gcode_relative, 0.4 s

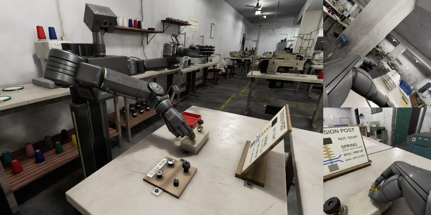R 657 -138 62, 55 40 -73, 62 -78 4, 4, tips 13 26 105, 14 49 106, 5 36 62, -8 34 55, -18 33 50. L 572 190 338, 85 -52 0, -52 -85 -2, 81, tips 13 10 103, 18 -89 104, 3 -90 105, -11 -90 102, -24 -88 86. Base. Camera 841 -642 348, -49 80 -34, 85 52 0

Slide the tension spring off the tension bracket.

T1 G91 G1 X-0.4 Y0.3 Z26.5 A0.0 B0.0 C0.0 S0.0
T1 M100 (middle) 0.0 0.1 -0.9
T1 M100 (ring) 0.0 0.0 -1.3
T1 M100 (little) -0.1 0.1 -1.6
